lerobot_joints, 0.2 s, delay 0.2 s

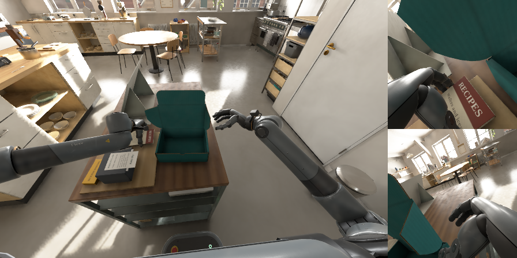R joints 4 49 -10 121 71 -41 53, 568 -158 988, 6 88 -47, 100 -8 -1, 56, tips 16 10 124, 27 83 125, 6 84 124, -16 83 121. L joints 57 74 -79 115 36 -53 77, 597 221 894, 1 0 -100, -100 -2 -1, 90, tips 17 13 121, 28 -94 125, 6 -93 125, -17 -93 121. Torso joints 657. Base. Camera 130 -7 1412, 69 -6 -72, -9 -100 0
{"right_j1.pos": 4.5, "right_j2.pos": 48.8, "right_j3.pos": -10.5, "right_j4.pos": 120.6, "right_j5.pos": 70.6, "right_j6.pos": -41.1, "right_j7.pos": 52.8, "right_grip.pos": 59, "right_thumb_x.pos": 16.5, "right_thumb_y.pos": 10.3, "right_thumb_z.pos": 123.5, "right_index_x.pos": 26.8, "right_index_y.pos": 82.8, "right_index_z.pos": 124.6, "right_middle_x.pos": 5.6, "right_middle_y.pos": 83.6, "right_middle_z.pos": 124.1, "right_ring_x.pos": -15.8, "right_ring_y.pos": 83.0, "right_ring_z.pos": 120.9, "left_j1.pos": 56.8, "left_j2.pos": 73.9, "left_j3.pos": -78.7, "left_j4.pos": 115.3, "left_j5.pos": 36.4, "left_j6.pos": -52.9, "left_j7.pos": 77.2, "left_grip.pos": 94, "left_thumb_x.pos": 16.8, "left_thumb_y.pos": 13.3, "left_thumb_z.pos": 121.0, "left_index_x.pos": 27.9, "left_index_y.pos": -94.1, "left_index_z.pos": 125.4, "left_middle_x.pos": 5.6, "left_middle_y.pos": -93.2, "left_middle_z.pos": 124.7, "left_ring_x.pos": -16.7, "left_ring_y.pos": -92.5, "left_ring_z.pos": 120.9, "t1.pos": 656.8, "forward.pos": 0.0, "left.pos": 0.0, "turn_left.pos": 0.0}

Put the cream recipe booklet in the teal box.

{"right_j1.pos": 4.5, "right_j2.pos": 48.8, "right_j3.pos": -10.5, "right_j4.pos": 120.5, "right_j5.pos": 70.6, "right_j6.pos": -41.1, "right_j7.pos": 52.8, "right_grip.pos": 58, "right_thumb_x.pos": 16.4, "right_thumb_y.pos": 10.1, "right_thumb_z.pos": 123.5, "right_index_x.pos": 26.5, "right_index_y.pos": 83.3, "right_index_z.pos": 124.7, "right_middle_x.pos": 5.6, "right_middle_y.pos": 83.6, "right_middle_z.pos": 124.2, "right_ring_x.pos": -15.7, "right_ring_y.pos": 82.7, "right_ring_z.pos": 120.7, "left_j1.pos": 56.9, "left_j2.pos": 74.0, "left_j3.pos": -78.5, "left_j4.pos": 115.4, "left_j5.pos": 36.9, "left_j6.pos": -53.1, "left_j7.pos": 76.9, "left_grip.pos": 79, "left_thumb_x.pos": 15.2, "left_thumb_y.pos": 7.2, "left_thumb_z.pos": 122.0, "left_index_x.pos": 27.9, "left_index_y.pos": -88.7, "left_index_z.pos": 125.8, "left_middle_x.pos": 5.6, "left_middle_y.pos": -85.8, "left_middle_z.pos": 124.6, "left_ring_x.pos": -16.7, "left_ring_y.pos": -90.1, "left_ring_z.pos": 121.1, "t1.pos": 656.9, "forward.pos": 0.0, "left.pos": 0.0, "turn_left.pos": 0.0}
